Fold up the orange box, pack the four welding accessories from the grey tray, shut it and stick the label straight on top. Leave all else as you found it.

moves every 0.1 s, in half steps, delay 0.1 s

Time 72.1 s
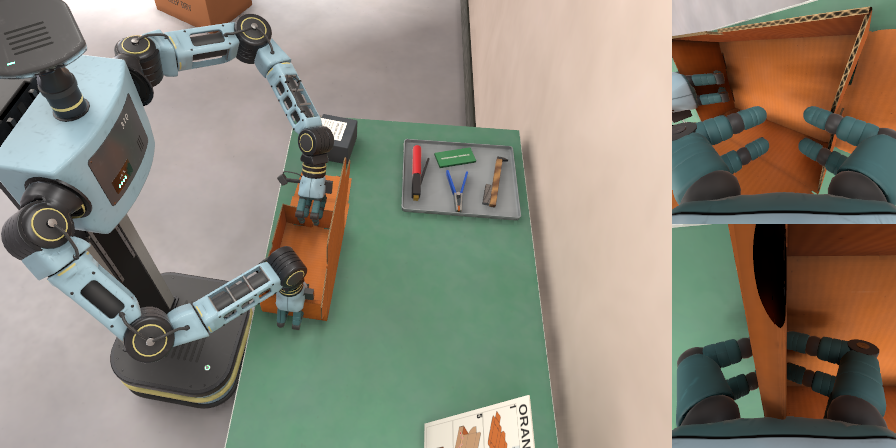C556 R472803390501600500517500599003t519487606i519506607m481506607r481487605e407745351 L482785444492584446516554583031t519524610i519477609m481477609r481523609e446707530

Lt499503502
hold
Lr500505503
Rt500504497i500491493m500491493r500508496
Rt500501499i500497498m500497498r500503499 Lr500504503
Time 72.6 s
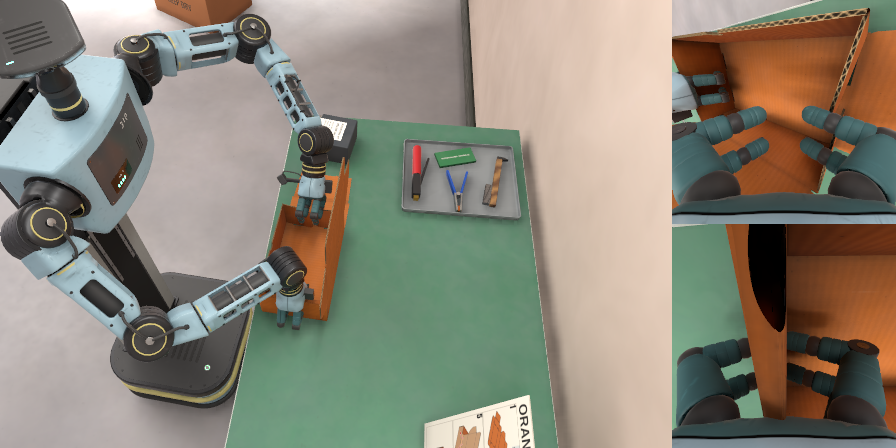C556 R472803390501600500517500599003t519487606i519506607m481506607r481487605e407745351 L482785444492584446516554583030t519523609i519477609m481477609r481524610e447708530

Rt500499500i500501500m500501500r500499500
Rt500497500i500503500m500503500r500497500
hold
Lr500504502
hold
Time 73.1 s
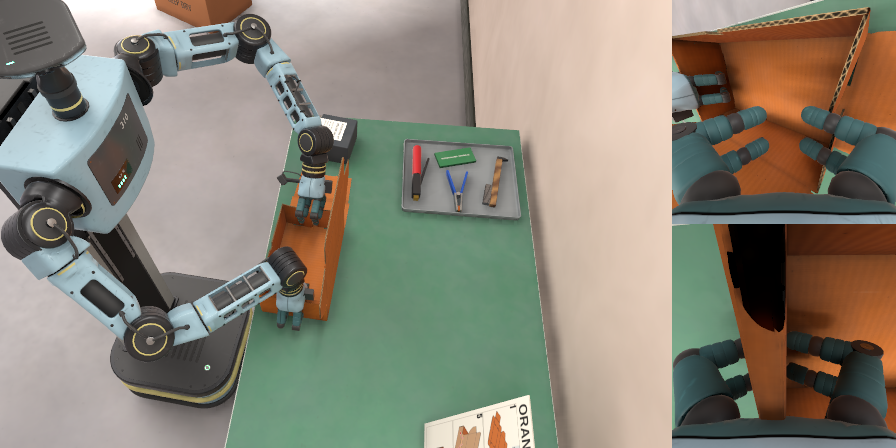C556 R472803390501600500517500599009t519484607i519509607m481509607r481484605e407745352 L482785444492584446515554583029t519523609i519477609m481477609r481524610e446708530

Rt500503499
Lr500504502
Ri500501500m500502500r500502500 Lt499505502
Rt500501500r500503500 Lr500503502
Ri500501500m500501500
hold
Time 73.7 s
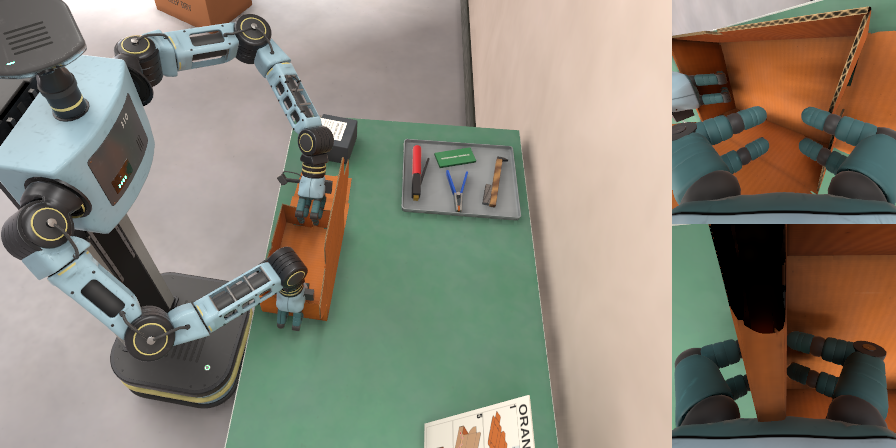C556 R472804390500600499517501599009t519485607i519510607m481511607r481485605e407745352 L482785444492584446515554583030t518523609i519477609m481477609r481523609e446708530

Lt500505503
Rt500501499
R498522496t500498502i500497502m500497502r500497503 L496516495t501505503r500504503
R499516494 L494512484e502504494
R501508496i500497502m500496501 L492504473e509496487
R501500496i500501500m500495500 L492482473e504492493
R501494496t500501500i500498499m500498499r500502500 L493458481r500504503e499484504
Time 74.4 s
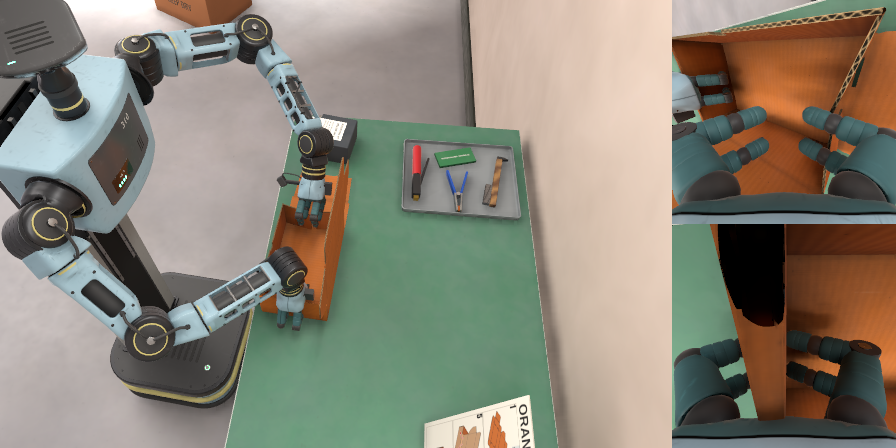C556 R472804390500600499516501599009t519483609i519508609m481508609r481483608e407745352 L481785442491584446515555582031t519524609i519477609m481477609r481523610e447707529

R501486496t500504498i500495496m500496496r500506497 L495430489e496470514
R499480494t500506497i500491494m500492493r500509495 L495416497t500498499r500498498
R496480485i500492494m500492493r500508495 L496434499t500496498
R493486471t500505497
R490494450i500494495
